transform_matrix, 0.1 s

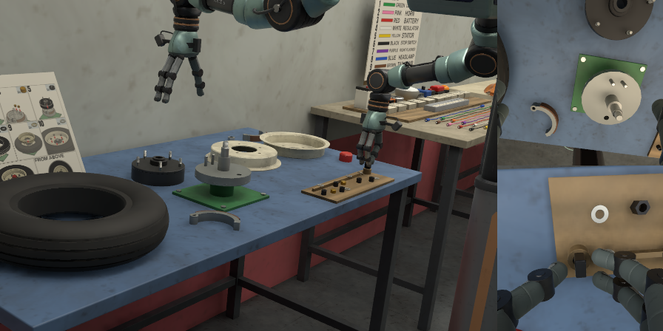R 360 -468 51, 0 7 -100, 10 99 7, 21, tips 0 -20 145, 12 19 147, -12 19 147. L 638 92 256, 0 0 -100, 0 -100 0, 126, tips 0 75 145, 12 -74 147, -12 -74 147. Base. Camera -304 1337 528, 49 -83 -27, -84 -53 9
right matrix: -0.995 0.100 0.003 0.360 0.100 0.992 0.072 -0.468 0.004 0.072 -0.997 0.051; gripper: 0.021; thumb: 0.000 -0.020 0.145; index: 0.012 0.019 0.147; middle: -0.012 0.019 0.147
left matrix: 1.000 0.001 -0.003 0.638 0.001 -1.000 0.002 0.092 -0.003 -0.002 -1.000 0.256; gripper: 0.126; thumb: 0.000 0.075 0.145; index: 0.012 -0.074 0.147; middle: -0.012 -0.074 0.147
base: 0.000 0.000 0.000

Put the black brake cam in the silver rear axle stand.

right matrix: -0.995 0.100 0.004 0.361 0.100 0.992 0.071 -0.468 0.003 0.071 -0.997 0.043; gripper: 0.022
left matrix: 1.000 0.001 -0.001 0.638 0.001 -1.000 0.001 0.092 -0.001 -0.001 -1.000 0.256
